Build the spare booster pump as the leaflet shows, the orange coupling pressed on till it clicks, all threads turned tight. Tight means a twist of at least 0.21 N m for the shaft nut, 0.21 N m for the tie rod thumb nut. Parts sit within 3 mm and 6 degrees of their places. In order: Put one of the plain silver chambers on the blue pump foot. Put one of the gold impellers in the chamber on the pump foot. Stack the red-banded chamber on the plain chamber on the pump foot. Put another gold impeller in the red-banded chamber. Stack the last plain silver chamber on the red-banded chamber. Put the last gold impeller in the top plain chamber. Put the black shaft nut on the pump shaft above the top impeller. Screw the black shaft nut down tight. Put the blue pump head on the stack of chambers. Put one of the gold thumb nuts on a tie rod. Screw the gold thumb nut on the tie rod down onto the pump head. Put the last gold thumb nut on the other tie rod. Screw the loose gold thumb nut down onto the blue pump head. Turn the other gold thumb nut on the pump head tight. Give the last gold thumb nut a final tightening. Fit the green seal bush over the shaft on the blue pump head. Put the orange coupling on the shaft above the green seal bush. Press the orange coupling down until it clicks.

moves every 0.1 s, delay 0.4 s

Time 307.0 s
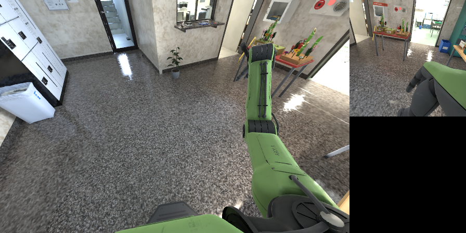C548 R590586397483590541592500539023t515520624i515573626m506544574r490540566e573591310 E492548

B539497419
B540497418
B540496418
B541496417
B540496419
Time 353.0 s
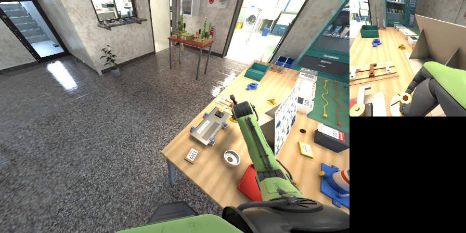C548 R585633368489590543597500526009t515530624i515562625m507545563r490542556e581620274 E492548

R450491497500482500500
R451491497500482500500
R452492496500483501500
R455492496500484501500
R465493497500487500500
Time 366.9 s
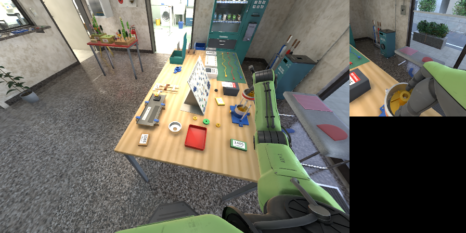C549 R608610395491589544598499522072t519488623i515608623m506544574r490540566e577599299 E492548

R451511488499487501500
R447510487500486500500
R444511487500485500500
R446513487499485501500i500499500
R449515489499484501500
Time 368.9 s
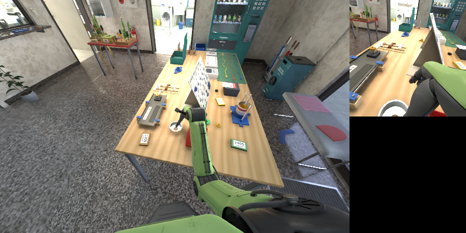C548 R502642367458590512527500596070t515487623i515601625m506544574r490540566e526633271 E492548

R500500500
hold
hold
hold
hold
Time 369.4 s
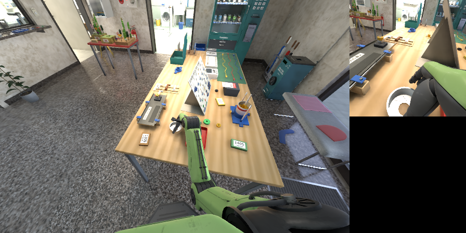C548 R499652366458590511525500597070t515487623i515601625m506544574r490540566e525634268 E492548

hold
hold
R501505501
R502510501500501500500
R502512500
R501511499
R500506500
R500502500
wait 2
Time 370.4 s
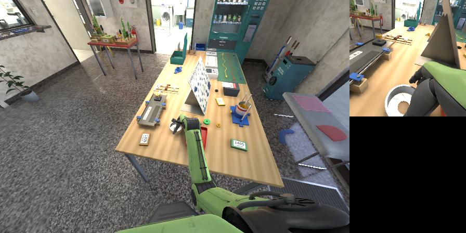C548 R499656366458590511526500597070t515487623i515601625m506544574r490540566e526635267 E492548

Rt500505501i500496500
Ri500496500
Rt500507501i500498500
Rt500507500i500506498
Rt500506500
hold
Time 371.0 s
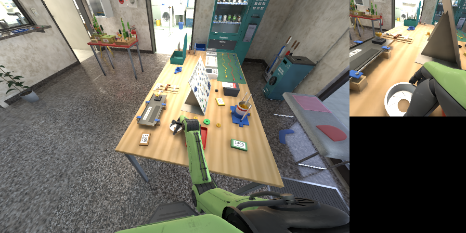C548 R499657366458590511526500597063t515491624i515596627m506544574r490540566e526635267 E492548

Rt500508502i500497501r500500499
Rt500516502i500488502m500500497r500500497
Rt500523501i500481502
Rm500500497r500500497
Rm500500497r500500497
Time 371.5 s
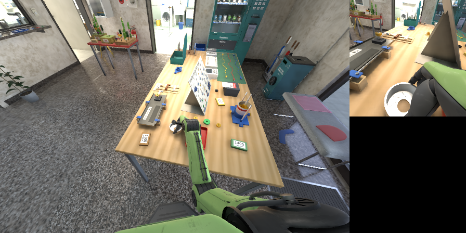C548 R500657366458590511526500597057t515498624i515597626m506544574r490540566e526635267 E492548

Rm500500497
Rt501523501m500500497r500500497
hold
Rm500500497r500501497
R500495500
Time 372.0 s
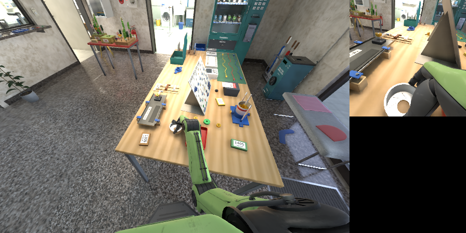C548 R500656366458590511526500597055t515498625i515593627m506544568r490540560e526635267 E492548

R501485500i500487501m500500497r500501498
R507475503500502500500
R518471505500505500500t502524500m500501498r500501499
R530472507500509500500
R539473509500512500500
R543474511500514500500
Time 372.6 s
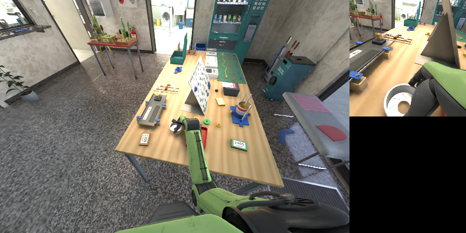C549 R500653366458590511526500597055t515498625i515592627m506544564r490542557e527634269 E492548

R544474511500515500500
R544474511500515500500
R545473511500516500500
R545474511500516500500
R545475511500516500500
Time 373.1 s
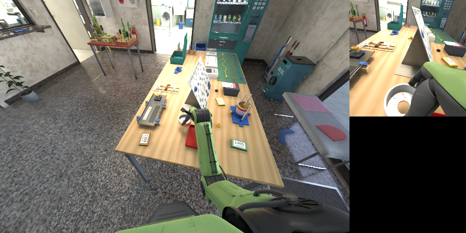C548 R519638371461590519545500589055t515498624i515592627m506545563r490542556e540632277 E492548

R546477511500516499500
R546477511500515499500
R546478511500515500500
R547480511500516500500
R548482511500515500500
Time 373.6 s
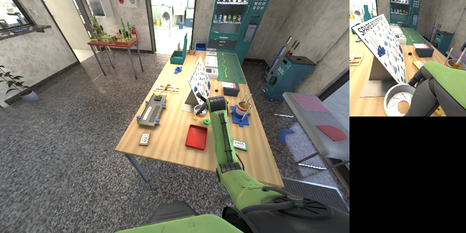C548 R543625378468590530570501572055t515498624i515592627m506545563r490542556e556624287 E492548

R548482511500514499500
R549483511500514499500
R549485511501513500500
R549486512501512500500
R549487512500510499500
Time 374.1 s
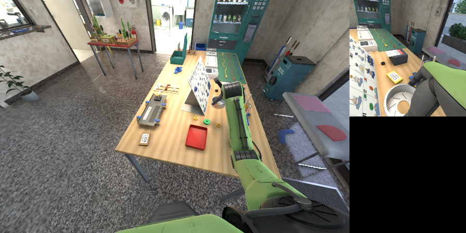C548 R569614385479590538587501549055t515498624i515592627m506545563r490542556e569613295 E492548

R549487511500509499500
R549487511500508500500
R546488511500506500500
R541489509501503499500
R530497506501502499500
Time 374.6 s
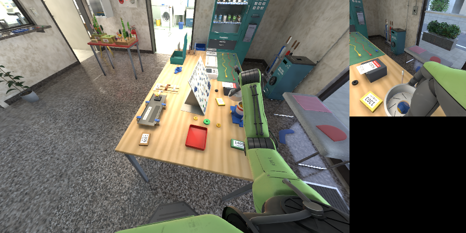C548 R596607392488590541596500528055t515498624i515592627m506545563r490542556e578600301 E492548

R516510503
R505519501
R501522499
R499516499
R499507499
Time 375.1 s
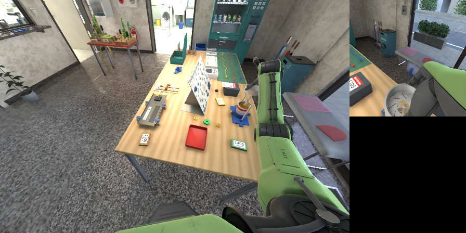C548 R618604398491590543598501520055t515498624i515592627m506545563r490542556e581590305 E492548

hold
hold
hold
hold
hold
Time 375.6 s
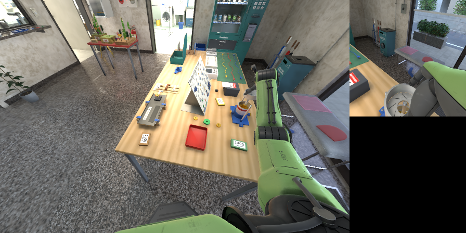C548 R618612398492590543598500520055t515498624i515592627m506545563r490542556e581593303 E492548

R499498499500500500500
hold
hold
hold
R499510499
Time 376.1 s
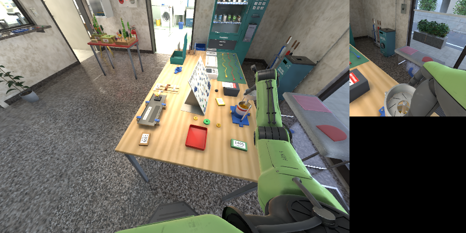C548 R618612398492590543598500520055t515498624i515592627m506545563r490542556e581593303 E492548

R500522499501500500500
R500530499
R500530500
R500526500501499500500
R500519499
R500513499
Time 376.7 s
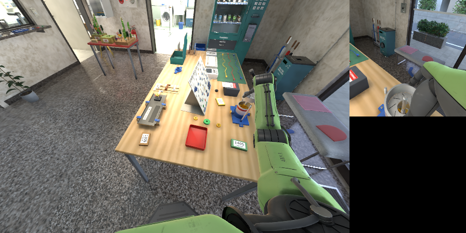C548 R618620398492590543598500520055t515498624i515592627m506545563r490542556e581596301 E492548

R500509499
hold
R500504500
hold
hold
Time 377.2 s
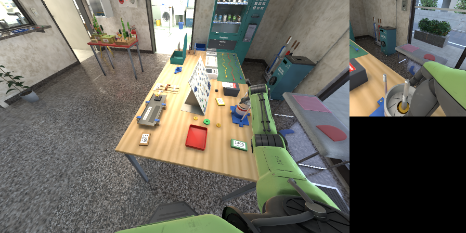C548 R619630398491589544598499521055t515498624i515592627m506545563r490542556e581600299 E492548

R499502500
R499500500
R499503500
R499505500
hold
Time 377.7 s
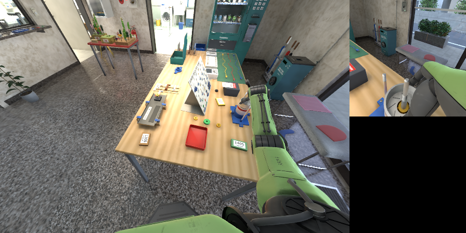C548 R619630397492589545598499521055t515498624i516592627m506545563r490542556e581600299 E492548

R500505501
hold
hold
R499502501t503524501i499488501r500501499
R499501500
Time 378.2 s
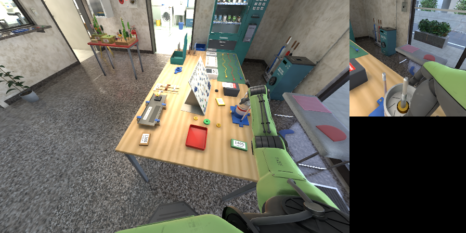C548 R619630397492589545598498521055t515498624i516592627m506545563r490542556e581600299 E492548

R499503500t502525501
R499505500
hold
R499505500
hold
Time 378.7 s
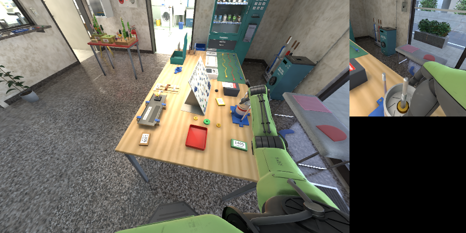C548 R619630397492589544598498521055t516498625i516592627m506545563r490543555e581600298 E492548

hold
R499502500
R499500500
R499503500
R499505500
R499505499
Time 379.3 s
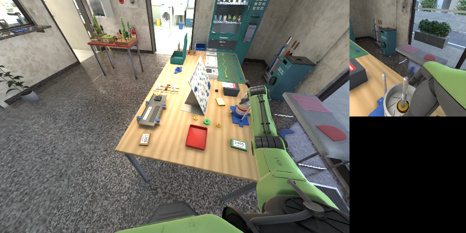C548 R619630397492589545598498521055t516499625i516593627m506545563r490543555e581601298 E492548

hold
R499505500
hold
R499503500
R500495501
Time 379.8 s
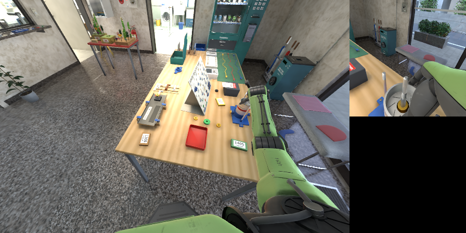C548 R618630397492589545598498521055t516499625i516593627m506545563r490543555e581601298 E492548

R501486502499502502500
R501479503499502502500
R500477502
R500488500t499513499i501493500
Rt500533491i503472490
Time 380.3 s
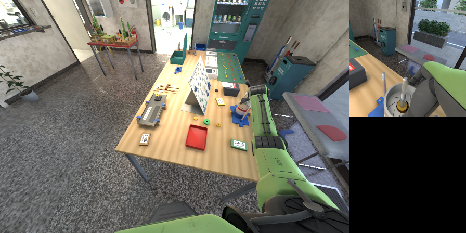C549 R618628396492590544598499519053t517500625i515592627m506545563r490543555e581600299 E492548

Rt500537490i503467488
Rt500531492i502477490
R502501500r500500501
Ri503484493
Rt501525492i503483493
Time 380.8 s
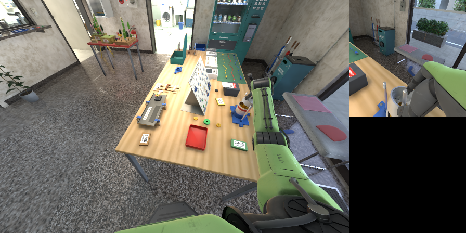C548 R618622398491590543598500519008t517528624i516558624m506545563r490543555e581597301 E492548

hold
Rt500526491
Rr500500499
hold
hold
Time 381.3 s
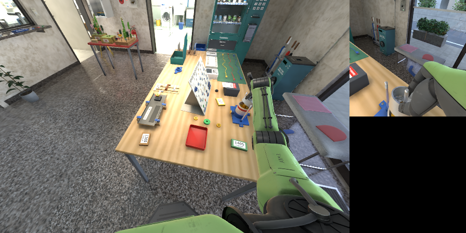C548 R618621398491590543598501519007t517530625i516559624m506545563r490543556e581597301 E492548

hold
hold
hold
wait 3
Rt499525491
hold
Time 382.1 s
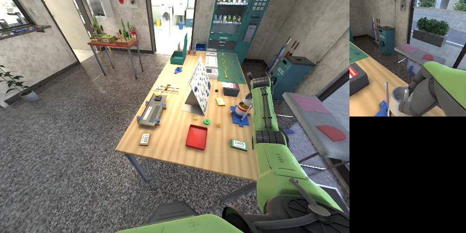C548 R618621398491590543598501519006t517531625i516559624m506545563r490543555e581597302 E492548

hold
hold
hold
hold
hold
Rt498524491
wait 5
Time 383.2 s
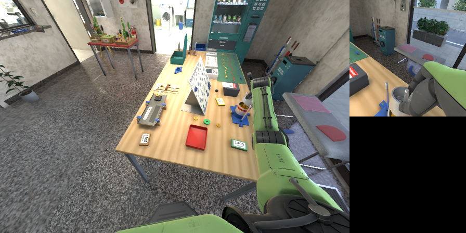C548 R618621398491590543598501519006t517531625i516559624m506545563r490543555e581597302 E492548

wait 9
Rt498524491
hold
hold
hold
hold
hold
hold
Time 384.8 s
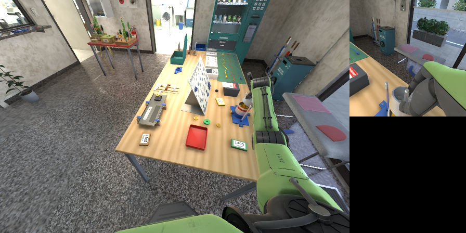C548 R618621398491590543598501519005t516531625i516559624m506545563r490543555e581597302 E492548

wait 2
R505505499t498522492i503485494
R505506499t498510498i501493498
R505507499t500500499i500501500
R505508499t500499500i499502500
R505509499t500499499i500504500
R504507499t499500499i499505500
R503505499t499497499i500510501m500500502r500498503
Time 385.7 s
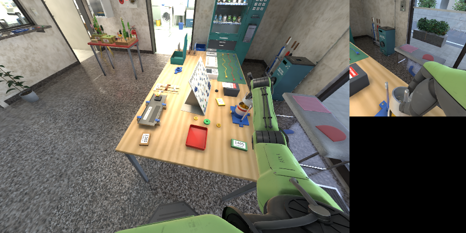C548 R618621398491589544598501519008t516529625i516559625m506545563r490543555e581597302 E492548

R503505500t498489499i499518501m500500504r500499505
R503505500t498481498i500524501m500499504r500499505
Rt499473497i500527500m500498508r500499506
R501503499t499474497i500525498m500499507r500499505
R500502500t500486499r500499504
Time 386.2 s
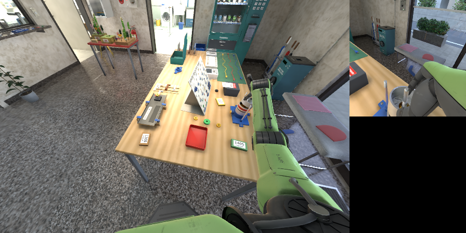C548 R619624398491590543598501519028t516515625i515572625m506545565r490542558e581597301 E492548

R500502500t500497500m500501502
R500503500500499499500m500500501r500499501
R501503500m500500501
R501502500500500500500r500500501
hold
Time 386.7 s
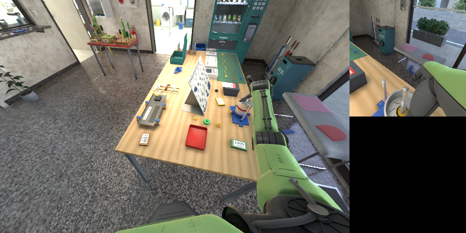C548 R619626398491590543598501519073t515486622i515605624m506544573r490541565e581597301 E492548

hold
hold
hold
hold
hold
hold
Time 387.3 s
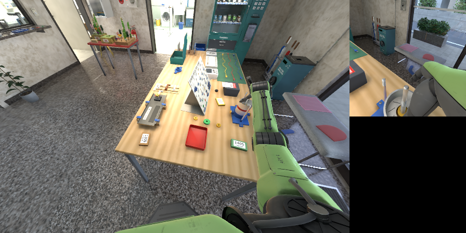C548 R619627398491590543598500519072t515488623i515605624m506544574r490540566e581598301 E492548

hold
hold
R500501500
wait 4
R500498500
R500490500
R500480500500501500500
R499472500
R499468500
R500472500
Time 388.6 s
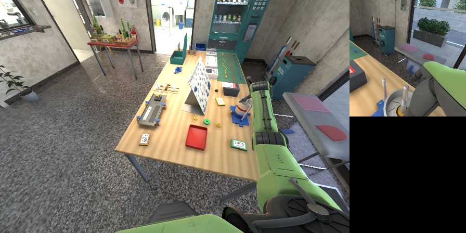C548 R619625398491590543598500519072t515488623i515605624m506544574r490540566e581597301 E492548

R500479500
R500489500
R500496500
hold
hold
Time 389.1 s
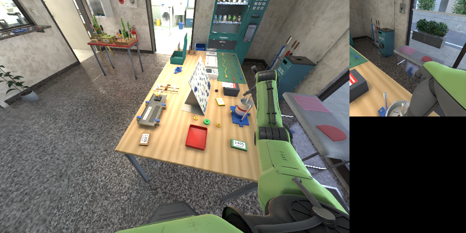C548 R619611398492590543598500518072t515488623i515605624m506544574r490540566e582592303 E492548

B500500499
B500500495
B500500490
B500500484
B500500478
B500500473
B500500468
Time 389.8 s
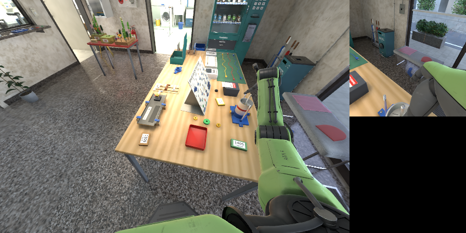C548 R619610398492590543598500518072t515488623i515605624m506544574r490540566e583592303 E492548

R501500500500500500500 B500500463
B500500459
R501499499 B500500454
R500499499 B500500450
B500500445
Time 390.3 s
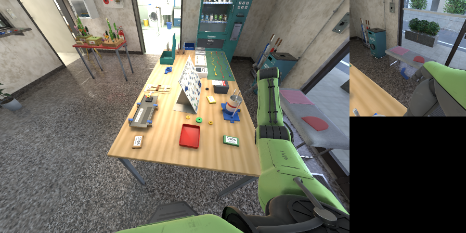C548 R620610398492590543598500518072t515488623i515605624m506544574r490540566e583592302 E492548

B500500441
B500500437
B500500434
B500500431
B500500428
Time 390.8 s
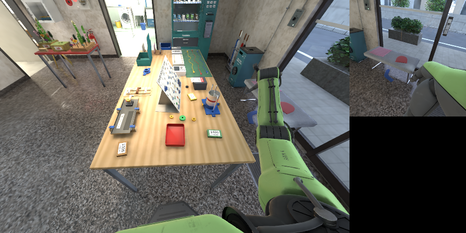C548 R620610398492590543598500518072t515488623i515605624m506544574r490540566e584592301 E492548

R501500499 B500500425
B501500423
B501500421
R499499499500500500500 B500500418
R500499499 B500500416
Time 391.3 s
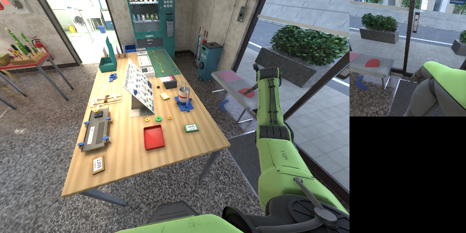C548 R620610398492590543598500518072t515488623i515605624m506544574r490540566e585592301 E492548

B500500416
B500500415
B500500414
B500500414
B500500415
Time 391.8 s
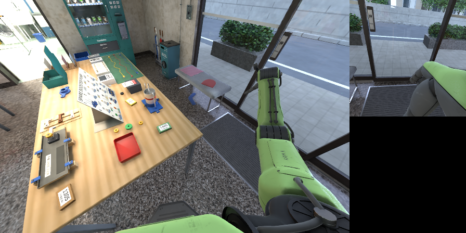C548 R620610397492590543598500518072t515488623i515605624m506544574r490540566e585592301 E492548

B500500416
B500500416
B500500417
B500500419
B500500421
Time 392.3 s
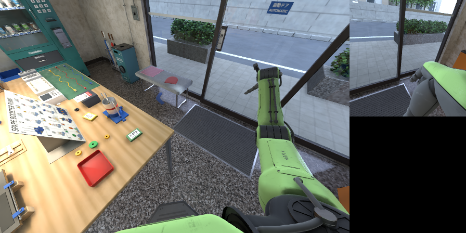C548 R620610397492590543598500518072t515488623i515605624m506544574r490540566e585591301 E492548

B500500423
B500500426
R499500500 B500500429
B500500433
B500500436
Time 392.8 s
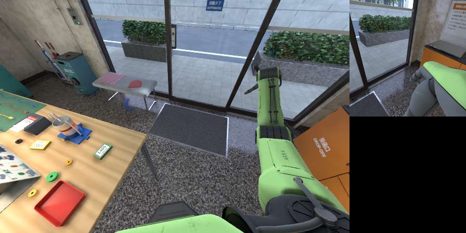C548 R620610397492590543598500518072t515488623i515605624m506544574r490540566e585591301 E492548

R499499499 B501500440
B501500443
R499500500 B500500447
B499500452
B500500457
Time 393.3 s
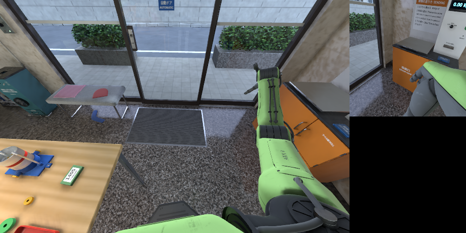C548 R620610398492590543598500518072t515488623i515605624m506544574r490540566e584592302 E492548

B500500462
B500500466
R499500500 B500500471
B500500477
R499500500 B500500482
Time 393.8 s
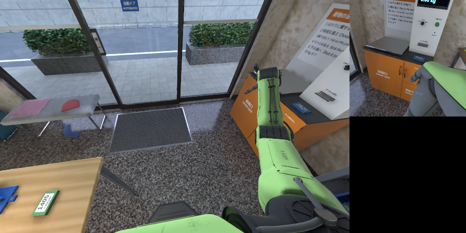C548 R620610398492590543598500518072t515488623i515605624m506544574r490540566e583592303 E492548

R498500501 B500500487
B500500492
B501500498
B505500500
B511500501
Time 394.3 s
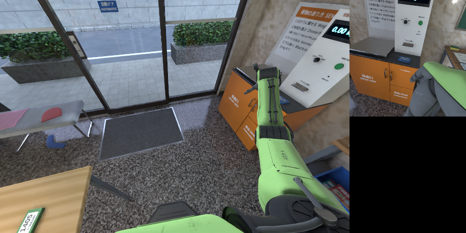C548 R620610398492590543598500518072t515488623i515605624m506544574r490540566e582592303 E492548

B519500500
B526500500
B532500500
B538500500
B545500500
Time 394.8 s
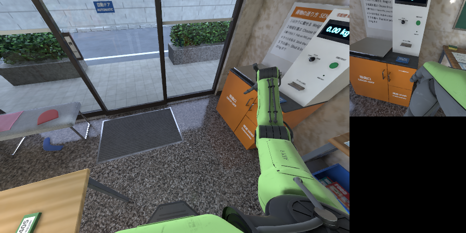C548 R619610398492590543598500519072t515488623i515605624m506544574r490540566e582592306 E492548

B550500500
B555500500
B559500500
B563500500
B566500500
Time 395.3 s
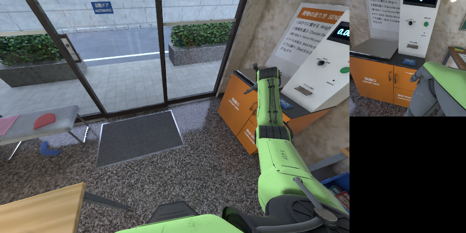C548 R619610398492590543598500518072t515488623i515605624m506544574r490540566e581592307 E492548

B568500500
B570500500
B571500500
B571500500
B571500500
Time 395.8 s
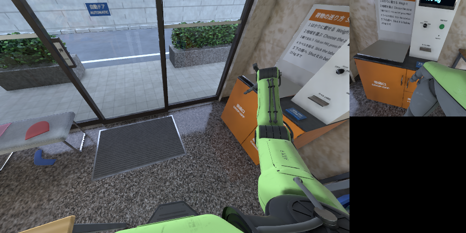C548 R619610398492590543598500518072t515488623i515605624m506544574r490540566e581592308 E492548

B570500500
B568500500
B565500500
B561500500
B557500500
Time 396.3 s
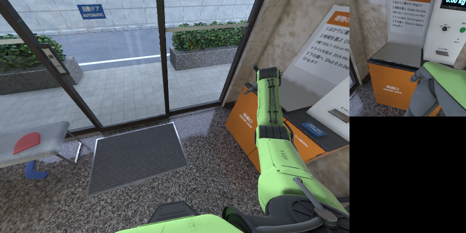C548 R619610398492590543598500518072t515488623i515605624m506544574r490540566e581592307 E492548

B553500500
B549500500
B543500500
B537500500
B531500500
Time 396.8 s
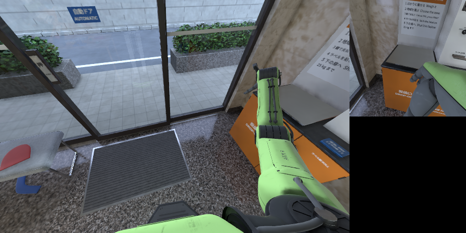C549 R619610398492590543598500518072t515488623i515605624m506544574r490540566e582592306 E492548

B524500500
B517500500
B510500500
B504500502
B504500510
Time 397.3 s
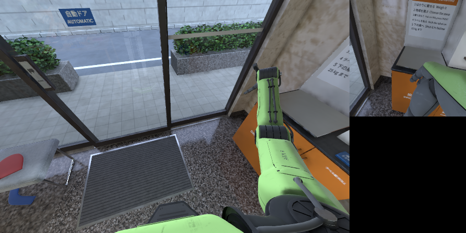C549 R619610398492590543598500518072t515488623i515605624m506544574r490540566e582592304 E492548

B508501522
R498500502 B514501536
R497502504 B520501547
R497501503 B525502556
R498500501500500500500 B527502564
